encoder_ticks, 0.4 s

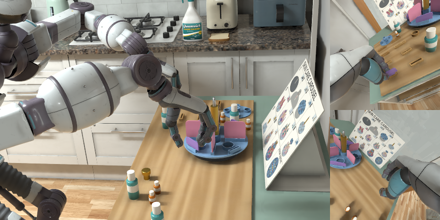R joints 134 61 -91 102 -99 64 -153, 803 -293 213, -1 0 -100, 95 30 -1, 38, tips 21 29 153, 34 87 155, 9 87 155. L joints 131 83 -106 131 50 -58 59, 628 359 59, 6 0 -100, -100 1 -6, 0, tips 21 -47 153, 34 -66 155, 8 -67 154. Torso joints 328. Base. Camera 963 -1377 821, -18 89 -42, 98 16 -8
3575,2742,1014,3212,922,2774,304,38,21,29,153,34,87,155,9,87,155,3538,2995,842,3541,2620,1387,2725,0,21,-47,153,34,-66,155,8,-67,154,328,0,0,2048

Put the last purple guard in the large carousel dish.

3575,2742,1014,3212,922,2774,305,38,22,29,153,34,86,155,9,87,155,3550,2998,862,3544,2652,1368,2707,0,22,-57,149,32,-59,152,8,-62,152,328,0,0,2048
